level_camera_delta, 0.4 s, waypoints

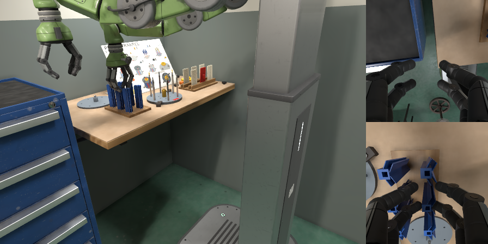R -278 264 1009, 0 100 0, -65 0 -76, 26, tips 18 -21 146, 18 21 147, -18 16 147, -18 -17 147. L -388 143 761, 0 100 0, 75 0 66, 37, tips 18 27 147, 18 -26 146, -18 -26 146, -18 26 146. Base. Camera 1179, -2 40 92, 100 4 0

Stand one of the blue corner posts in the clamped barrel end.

R500497500t500500500i500500500m500490498r500510499 L500500500500500500499i500500500m500500500r500500500 B500500500
